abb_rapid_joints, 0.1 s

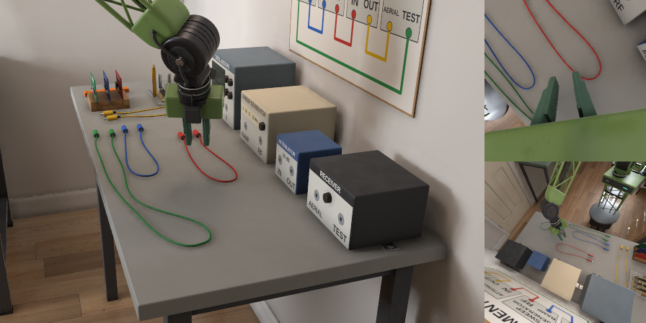R joints 0 51 80 27 51 -105, 1008 82 878, 2 36 -93, 100 -6 0, 26. Torso joints 595. Base. Camera 1085 -1071 1344, 1 92 -40, 100 -1 2
MoveAbsJ [0.3,51.1,80.2,27.5,50.8,-104.7], vmax, fine, tool0;
g_MoveTo 26.0;
Set_torso [594.5];
Set_base [0.0,0.0,0.0];

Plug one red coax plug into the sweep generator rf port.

MoveAbsJ [-2.3,52.3,78.3,30.1,54.9,-111.9], vmax, fine, tool0;
Set_base [0.1,-0.1,0.0];
